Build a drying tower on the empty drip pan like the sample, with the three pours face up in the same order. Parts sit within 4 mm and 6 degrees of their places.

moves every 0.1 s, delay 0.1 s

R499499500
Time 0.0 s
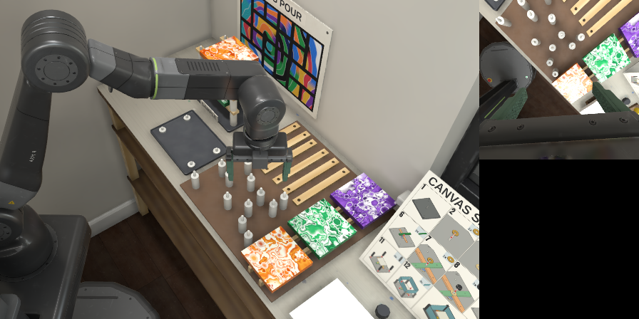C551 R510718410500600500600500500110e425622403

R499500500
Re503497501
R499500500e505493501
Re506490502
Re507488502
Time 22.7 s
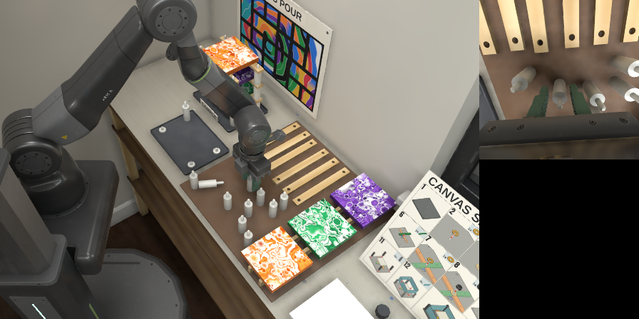C551 R507773446500600500559500419035e463632448

hold
R499499500500501500465
hold
hold
hold
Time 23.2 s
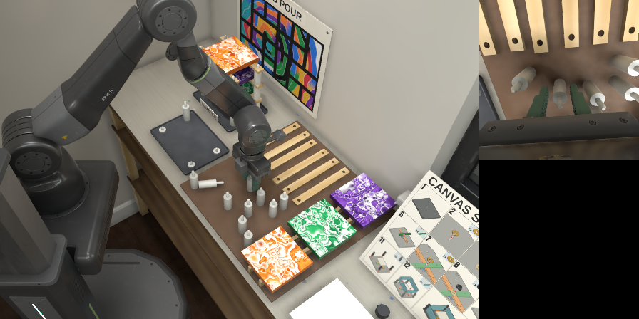C551 R507772446500600500558500419021e463632448

hold
hold
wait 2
R499486500
R497474502
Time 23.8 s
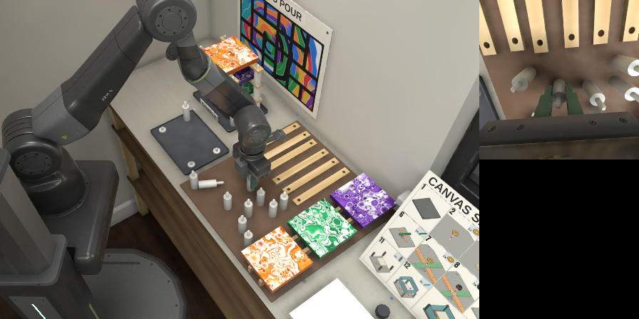C551 R507772446500600500558500419020e462630448

R488472508
R479477516
R472479523
R466480528
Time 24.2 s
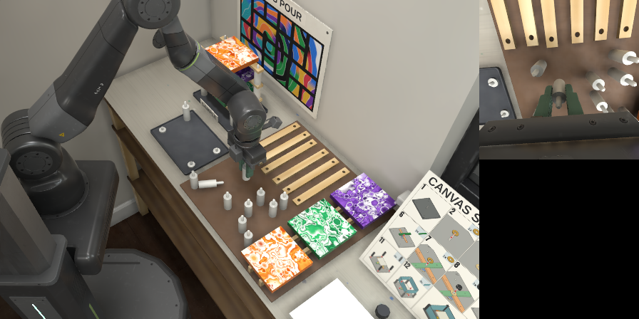C551 R501761451500600500558500419020e452621450

R462484530
R461489531
R461495532
R460499532
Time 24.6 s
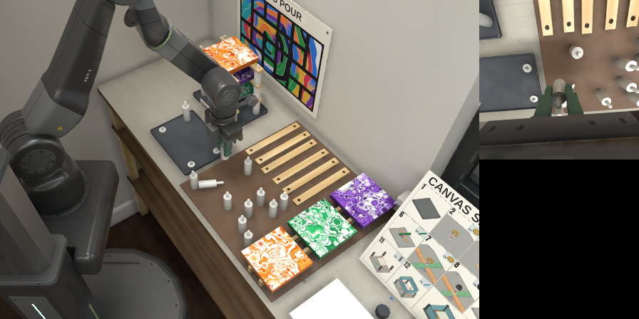C551 R485755465500600500558500419020e439615457

R460500532
R460500532
R460500532
R460501531
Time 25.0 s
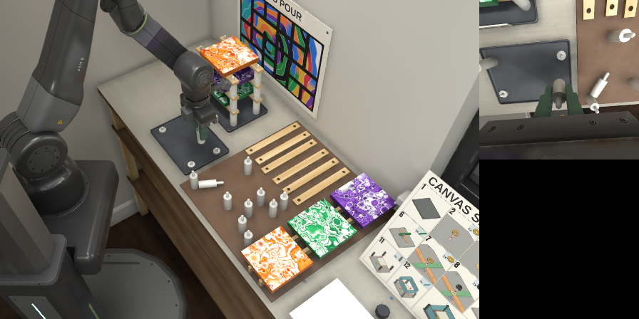C551 R467755479500600500558500419020e428613466

R460503531
R460504531
R461504531
R464504528
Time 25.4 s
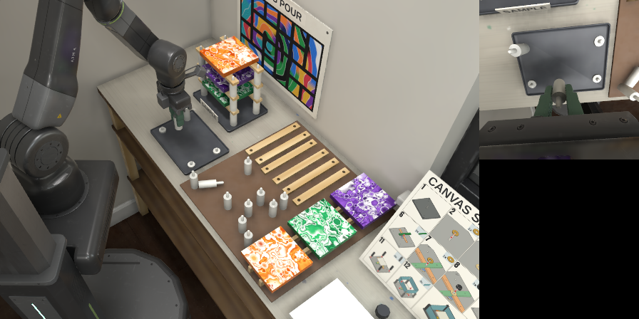C551 R450756493500600500558500419020e417613475

R472504521
R482503514
R491501507
hold
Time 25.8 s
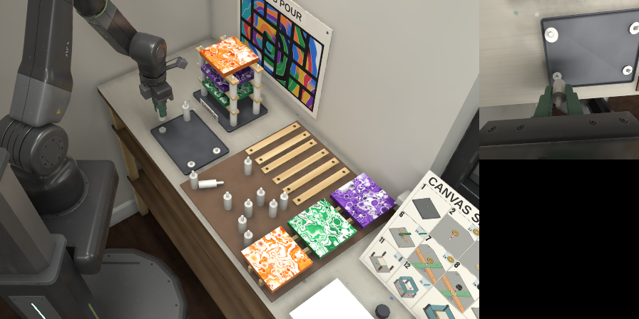C551 R439758502500600500558500419020e411614480

hold
hold
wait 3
R500499498
hold
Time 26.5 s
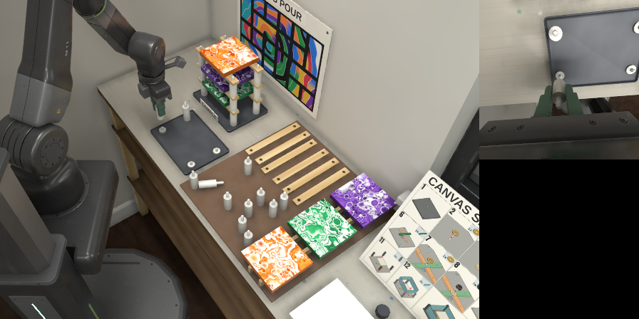C551 R439758502500600500558500419020e411614479

hold
hold
R499512499
R499524498
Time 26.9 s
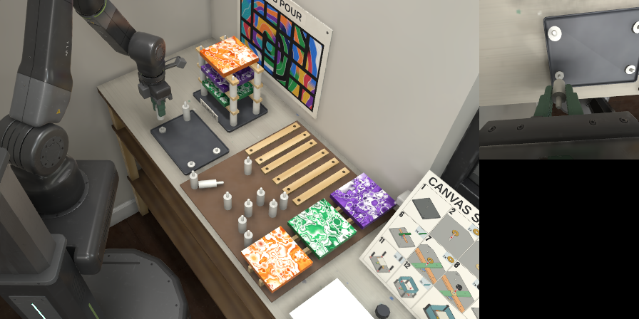C551 R439760502500600500558500419020e412615481

R499525499
R499520499
R499515499
R500511499
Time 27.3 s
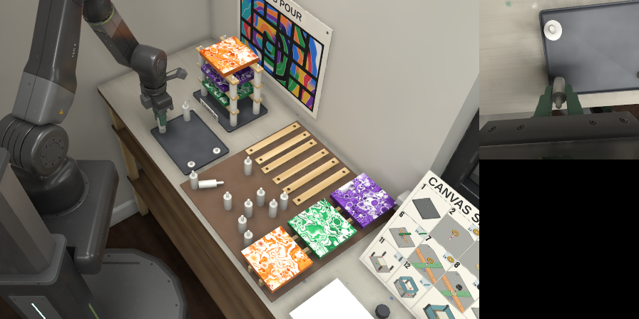C551 R439770501500600500558500419020e415622489

R500506499
hold
hold
R500501499500500499516
hold
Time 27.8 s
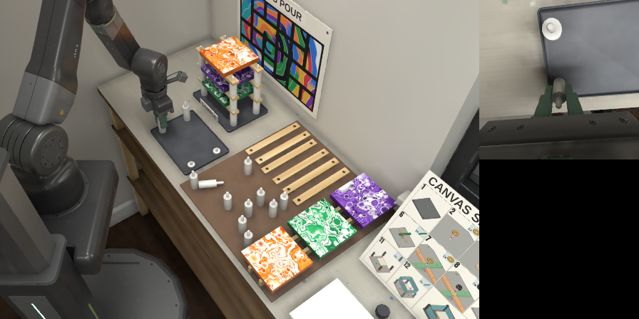C551 R439771501500600500558500419020e416623489

hold
hold
hold
hold
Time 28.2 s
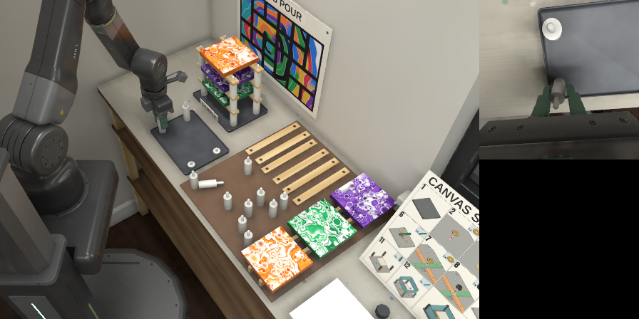C551 R439771501500600500558500419036e416623489

hold
hold
hold
hold
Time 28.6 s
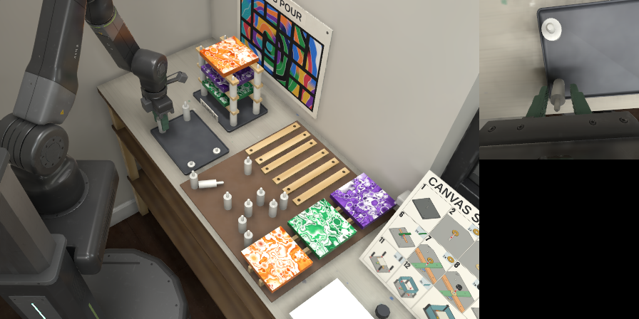C551 R439771501500600500558500419036e416624490

R499484499
R499467499
R501455497
R505451495
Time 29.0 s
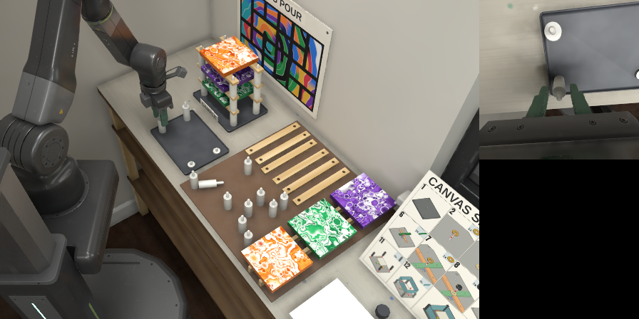C551 R439762501500600500558500419036e412615480

R510453491
R515459487
R524474480
R533488473
